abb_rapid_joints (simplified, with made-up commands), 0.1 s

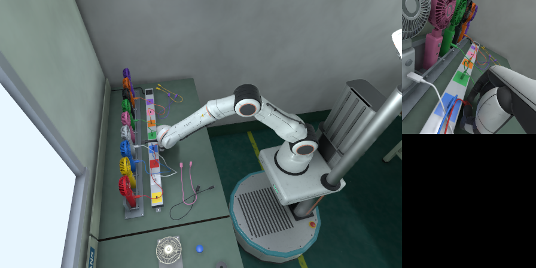R joints 17 45 87 138 -56 -43, 685 -337 22, 15 -8 -99, -13 -99 6, 1, tips 25 50 155, 26 81 157, 9 62 97, -14 58 86, -31 57 78. Torso joints 479. Base. Camera 663 539 1137, -15 -62 -77, -97 25 -1
MoveAbsJ [17.4,45.0,86.7,138.1,-55.7,-42.6], v10, fine, tool0;
g_MoveTo 0.6;
Set_thumb [24.6,49.7,154.5];
Set_index [25.6,81.2,156.9];
Set_middle [9.3,62.1,97.0];
Set_ring [-14.2,58.1,86.4];
Set_little [-30.6,56.5,78.0];
Set_torso [479.5];
Set_base [0.0,0.0,0.0];

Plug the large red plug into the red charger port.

MoveAbsJ [17.4,45.6,86.1,138.0,-55.6,-42.5], v30, fine, tool0;
g_MoveTo 0.2;
Set_thumb [24.2,51.7,153.5];
Set_index [25.5,79.3,156.0];
Set_middle [9.3,62.1,96.9];
Set_ring [-14.3,58.3,86.1];
Set_little [-30.2,56.4,78.4];
Set_base [0.2,0.0,0.0];
